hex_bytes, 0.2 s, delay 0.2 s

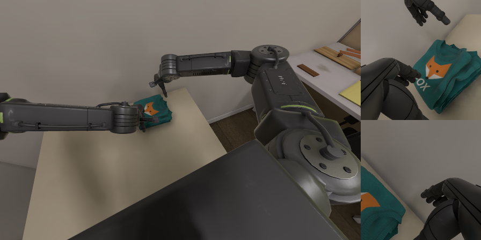R -96 434 463, -1 100 2, -52 -2 85, 81, tips 13 -11 103, 18 89 104, 3 89 106, -11 90 102, -23 87 86. L -160 441 284, -1 100 6, 22 6 -97, 81, tips 13 11 103, 18 -88 105, 3 -90 106, -10 -90 102, -24 -88 86. Base. Camera 599, 0 84 54, 100 0 0

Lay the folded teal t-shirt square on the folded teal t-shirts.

74C6FA7F27F880679800080080080080080080080080080080080080080080080075B8537E5808806818000800800800800800800800800800800800800800800800800800800
